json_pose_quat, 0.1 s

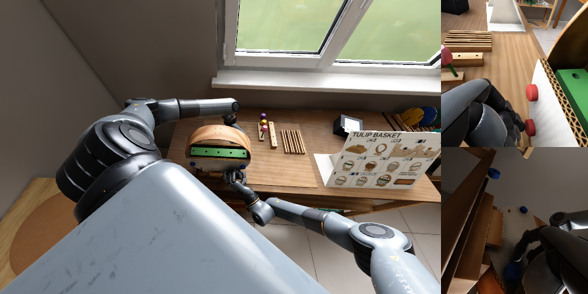R 365 172 91, 77 64 -5, -57 72 38, 19, tips 17 22 107, 26 71 109, 6 44 71, -13 40 63. L 461 239 86, -62 -22 -76, -64 69 33, 0, tips 24 -44 81, 24 -47 124, 6 -44 75, -13 -40 67. Base. Head 40 58. Camera 104 44 735, 41 34 -84, 64 -77 0
{"right": {"position": [0.365, 0.172, 0.091], "rotation": [0.591, -0.108, 0.716, 0.356], "gripper": 0.019, "thumb": [0.017, 0.022, 0.107], "index": [0.026, 0.071, 0.109], "middle": [0.006, 0.044, 0.071], "ring": [-0.013, 0.040, 0.063]}, "left": {"position": [0.461, 0.239, 0.086], "rotation": [0.349, 0.391, -0.851, -0.032], "gripper": 0.000, "thumb": [0.024, -0.044, 0.081], "index": [0.024, -0.047, 0.124], "middle": [0.006, -0.044, 0.075], "ring": [-0.013, -0.040, 0.067]}, "base": [0.000, 0.000, 0.000], "head": [0.691, 1.005]}

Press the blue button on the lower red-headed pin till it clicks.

{"right": {"position": [0.362, 0.170, 0.090], "middle": [0.006, 0.044, 0.074], "ring": [-0.013, 0.040, 0.066]}, "left": {"thumb": [0.024, -0.044, 0.080], "middle": [0.006, -0.043, 0.076]}}
